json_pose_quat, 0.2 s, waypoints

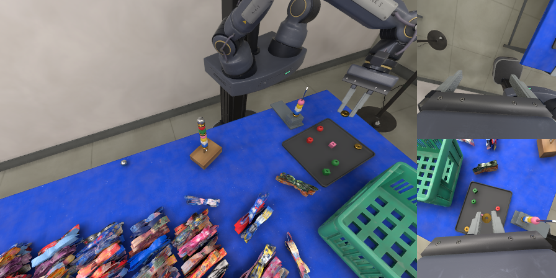R 542 -100 165, 16 -47 -87, -95 -31 0, 22. L 406 400 323, 0 0 -100, 0 -100 0, 110. Base. Camera 698 -641 607, -54 25 -80, 51 86 -8
{"right": {"position": [0.542, -0.100, 0.165], "rotation": [0.151, 0.782, -0.566, 0.211], "gripper": 0.022}, "left": {"position": [0.406, 0.400, 0.323], "rotation": [0.001, 1.000, 0.000, -0.001], "gripper": 0.110}, "base": [0.000, 0.000, 0.000]}

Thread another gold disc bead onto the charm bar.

{"right": {"position": [0.516, -0.104, 0.184], "rotation": [0.168, 0.736, -0.626, 0.198], "gripper": 0.019}, "left": {"rotation": [0.000, 1.000, 0.000, -0.001]}}
